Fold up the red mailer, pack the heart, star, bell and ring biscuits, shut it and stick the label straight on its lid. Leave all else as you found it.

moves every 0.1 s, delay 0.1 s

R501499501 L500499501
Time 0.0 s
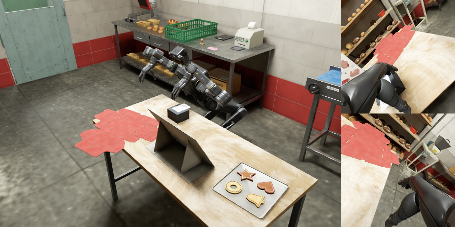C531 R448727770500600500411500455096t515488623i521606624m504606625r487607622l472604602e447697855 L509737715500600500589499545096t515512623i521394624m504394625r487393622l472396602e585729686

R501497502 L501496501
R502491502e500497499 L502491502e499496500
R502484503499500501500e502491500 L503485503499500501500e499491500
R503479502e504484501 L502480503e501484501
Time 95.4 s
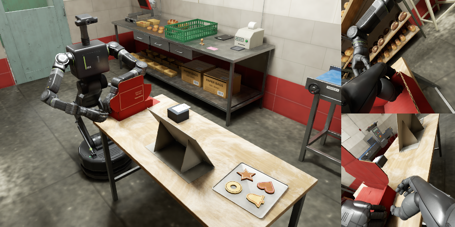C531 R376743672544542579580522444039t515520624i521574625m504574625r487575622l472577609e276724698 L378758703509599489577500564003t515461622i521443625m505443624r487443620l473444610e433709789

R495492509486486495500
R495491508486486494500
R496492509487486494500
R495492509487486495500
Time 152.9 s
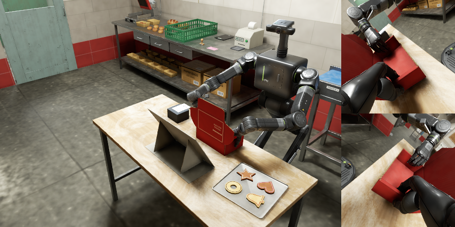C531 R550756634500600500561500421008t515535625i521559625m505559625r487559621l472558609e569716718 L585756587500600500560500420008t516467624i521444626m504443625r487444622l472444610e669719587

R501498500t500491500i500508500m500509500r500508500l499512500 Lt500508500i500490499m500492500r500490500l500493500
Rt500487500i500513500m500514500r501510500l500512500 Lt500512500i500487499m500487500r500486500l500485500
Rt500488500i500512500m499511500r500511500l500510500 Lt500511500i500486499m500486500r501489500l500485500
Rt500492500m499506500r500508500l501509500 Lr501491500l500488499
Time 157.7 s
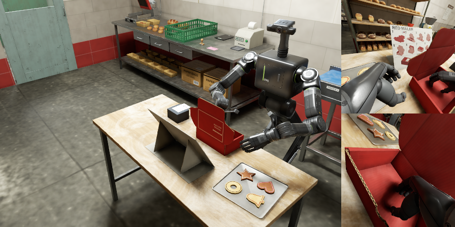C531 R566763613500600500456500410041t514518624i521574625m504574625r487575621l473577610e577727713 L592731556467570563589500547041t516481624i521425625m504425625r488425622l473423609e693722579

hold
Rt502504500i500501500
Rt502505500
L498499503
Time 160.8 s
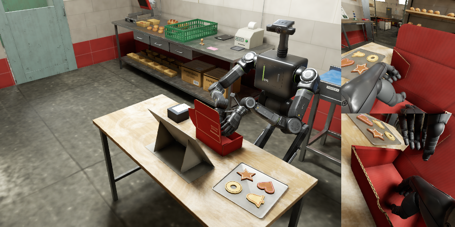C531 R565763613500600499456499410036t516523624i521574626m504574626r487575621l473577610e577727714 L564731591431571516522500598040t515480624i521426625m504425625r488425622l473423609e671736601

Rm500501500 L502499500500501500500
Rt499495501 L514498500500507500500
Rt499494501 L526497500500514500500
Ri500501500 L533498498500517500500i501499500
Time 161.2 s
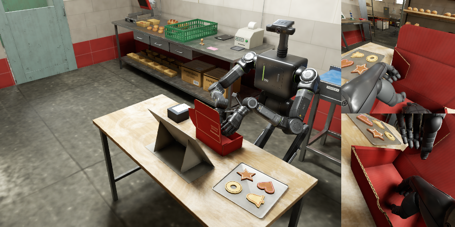C531 R565763613500600499456499410036t516523624i521573626m504574625r487575621l473577610e577727713 L569730592433571522531500595041t515480624i520424625m504425625r488425622l473423609e677737598

Rt499493501i500502500 L534498495500519500500
Rt499492500m500500499 L532500491500519500500
L528500489500517500500i500501500
Rt499491501i500502500 L518500492500511500500i500502500e526492485
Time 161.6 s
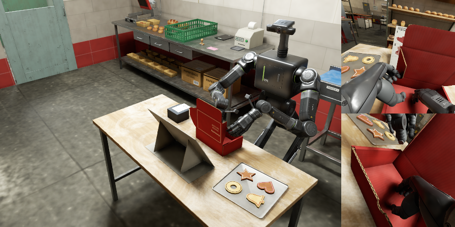C531 R565763613500600499456499410037t515521624i521573625m504574625r487575621l473577610e577727713 L582730589440571538553500585041t515480624i521424625m504425625r488425622l473423609e693736589

Rm500500501
hold
Rt500491501i500502500
Li500501500
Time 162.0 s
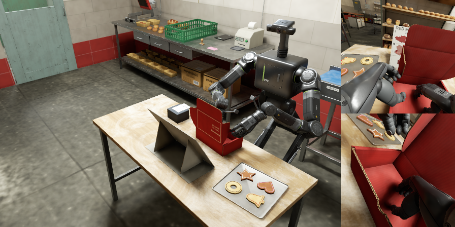C531 R565763613500600499456499410038t515521624i521575625m504574625r487575621l473577610e577727713 L584730588442571540557500582040t515480624i521425625m504425625r488425622l473423609e696735588

Rt500490501
Ri500499500
Rt500490501 L499499502
Rt500489501
Ri500499500
Ri500499500
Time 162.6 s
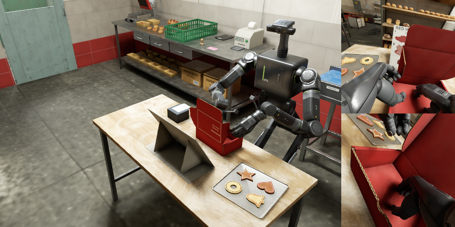C531 R565763613500600499456499410039t515521624i521575625m504574625r487575621l473577610e577727713 L584730588442571540557500582040t515480624i521426625m504425625r488425622l473423609e696735588

Rt500488501i500499500m500501500
hold
R502496506 L504499512500501500500
R504475508i500499500 L512499531499501500500
R504453509t500495500 L513499538496504498500
R504441511t500506500 L505499528492509495500
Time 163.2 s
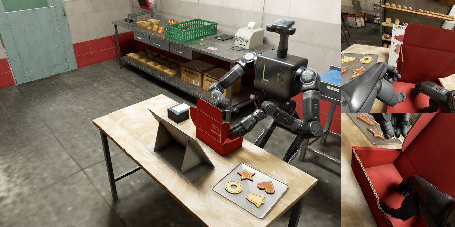C531 R566757614500600500455500410049t515510625i521574625m504575625r487575621l473577610e575724714 L587731596443571540558501582040t515480624i521426625m504425625r488425622l473423609e697737589

R500450514500496500500t500509499i500501500 L495500514489512493500
R494464516500490500500 L491502508488513492500
R489479518501485500500 L491502508488513492500
R487490520501482499500 L491500509488513492500
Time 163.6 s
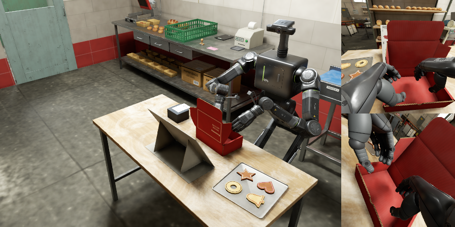C531 R565740619500600499461499408042t515518624i521574625m504575625r487575621l473577610e571719716 L586731601455581538569505572040t515480624i521426625m504425625r488425622l473423609e692733587

R487495520500480499500 L491500510488513492500
R486498520500480500500 L491500510488513492500
R487498519500480500500 L492501509488512493500
R486498519500481500500 L492501508488512493500
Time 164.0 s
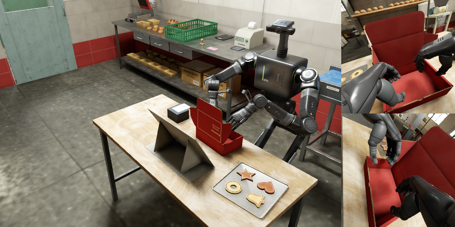C531 R560738627500600500487500401041t515519624i521575625m504575625r487575621l473577610e568716724 L582732604471591530582507557040t515480624i521426625m504425625r488425622l473423609e685727585

R486498519500481500500 L492501509488513492500
R486499520500480500500 L491501509488513492500
R487498519500480500500 L491501510488513493500
R487498519500480500500 L492502509488513493500
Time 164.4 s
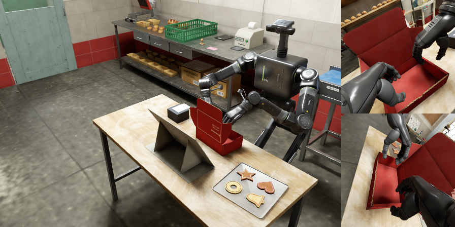C531 R553738635500600500518500402041t515519624i521575625m504575625r487575621l473577610e566713729 L579734608487598516592506538040t515480624i521426625m504425625r488425622l473423609e675720585

R487498519500480500500 L492505508488512493500
R487498519500480500500 L491513505489511493500
R486498519500481500500 L491526501492509495500
R486498520500482499500 L491540494
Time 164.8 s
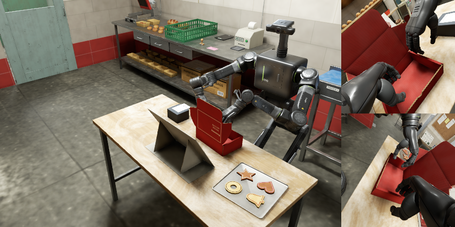C531 R548737642500600500541500409041t515519624i521575625m504575625r487575621l473577610e565711730 L576737610498600503597501523040t515480624i521426625m504425625r488425622l473423609e669717586

R487497517500490496500 L493547491e506515505
R489496511500503492500 L495546491
R492496506500513490500e499498506 L497541493
R494497504499516489500 L497536496
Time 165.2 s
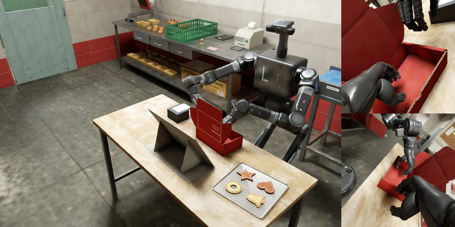C531 R542736649508600499551495414041t515519624i521575625m504575625r487575621l473577610e564709731 L572756606500600500598500519040t515480624i521426625m504425625r488425622l473423609e671724589

R494497504499517490500 L498526499
R494498504500517490500 L500513500
R493497504500517490500 Lt501499500
R493498503499516489500
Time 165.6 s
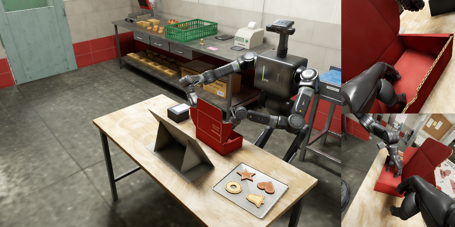C531 R540735650520598495531489405041t515519624i521575625m504575625r487575621l473577610e564710734 L571763606499600500598501519041t514482624i521426625m504425625r488425622l473423609e671725590

R493497503499516489500 L502507499t501494500i500503500m500501500
R494497503499517489500 Lt502488499i500506499m500502500
R494497504500517490500 Lt502484498i500508499m500503500
R494497504500517490500 Lt502485498i500505499
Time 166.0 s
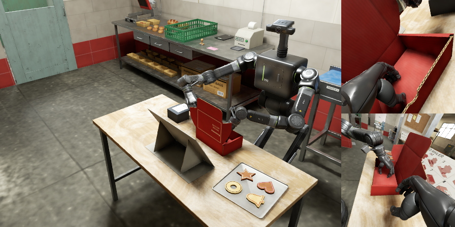C531 R537734651535593487503485401041t515519624i521575625m504575625r487575621l473577610e565713739 L571763606500600500598500519038t514481624i521430625m504427625r488425622l473423609e671725590

R494498504499516490500 Lt501500501i500494501m500498501
R493498504499516489500 Lt501505501
R493498504499516489500 Lt500507501
R494497504500516489500 Lt501507501
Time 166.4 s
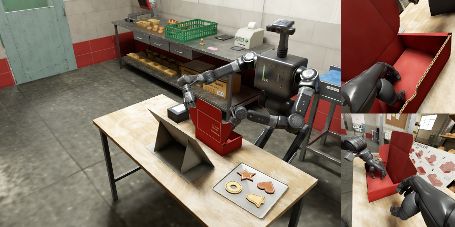C531 R535734653543588479481486403041t515519624i521575625m504575625r487575621l473577610e566714743 L571763606500600500598500519034t515477624i521427625m504427625r488425622l473423609e671725590

R495497504500516490500 Lm499497500
R496497504499517490500e503501517 Lt501507501
R495498504499517490500
R495498504499516489500 Lt501507501m500500501
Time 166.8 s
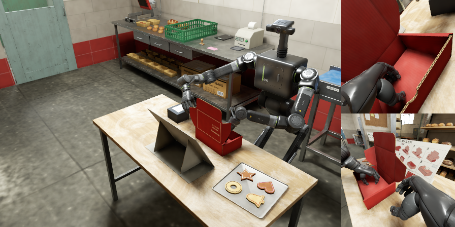C531 R532732654550580466454491412041t515519624i521575625m504575625r487575621l473577610e568715750 L570763606499600500598501519038t515478624i521426625m504425625r488425622l473423609e671725590

R493497501499516489500 Lt501508501m500501500
R489497495500516490500
R482497483500513493500 Lt501508501
R474498468500507496500 Lt501509501i500499500m501501500
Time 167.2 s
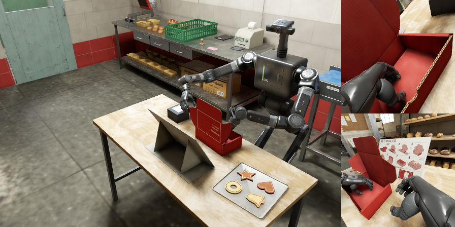C531 R529732654552573455437498423041t515519624i521575625m504575625r487575621l473577610e568716752 L570763606499600500598501519038t515479624i521426625m504425625r488425622l473423609e671725590

R475499467
R487499480 Lt501510501
hold
hold
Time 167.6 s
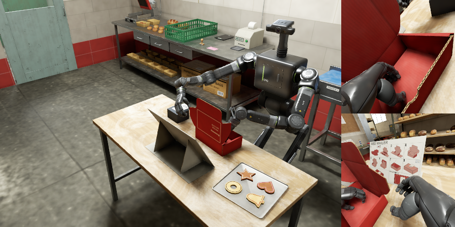C531 R520732643552570452432501426041t515519624i521575625m504575625r487575621l473577610e566714738 L570763605499600500598501519039t516479624i521426625m504426625r488425622l473423609e671725590

Lt500510501m499500500
hold
hold
R501498498 Lt501511502
R502498497
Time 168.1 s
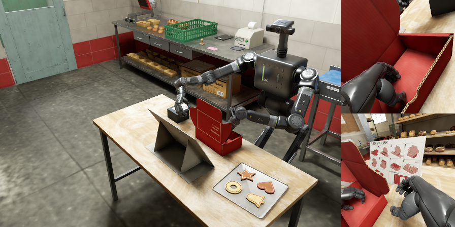C531 R520731643552571452432500427041t515519624i521575625m504575625r487575621l473577610e566714739 L570763606499600500598501519038t515479624i521425625m504426625r488425622l473423609e671725590

Lt501512501
hold
R501499500 Lt500512501
Lt500512501
R503499497 Lt500513501
